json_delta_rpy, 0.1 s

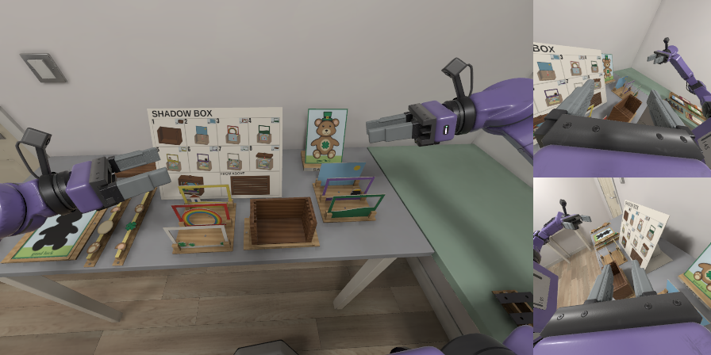R 469 -298 321, 34 87 -35, 90 -41 -15, 34. L 449 150 303, 42 -91 -7, -88 -42 20, 94. Base. Camera 130 -13 560, 70 -11 -71, -15 -99 0

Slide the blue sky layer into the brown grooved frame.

{"right": {"position": {"x": 14.2, "y": -6.5, "z": -18.5}, "rotation": {"roll": -2.0, "pitch": -0.5, "yaw": 2.1}}}
